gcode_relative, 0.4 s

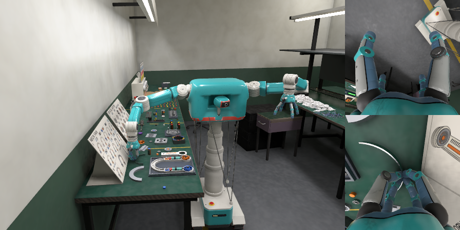R 434 -616 816, 1 0 -100, -73 -68 -1, 0, tips 0 -6 121, 7 0 123, 0 7 122, -6 0 122. L 394 360 1071, 0 0 -100, 0 -100 0, 126, tips 0 73 123, 73 0 123, 0 -73 123, -73 0 123. Base. Camera 1786 -412 1516, -95 3 -30, 4 100 -2

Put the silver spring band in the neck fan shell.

T1 G91 G1 X-0.1 Y1.9 Z48.4
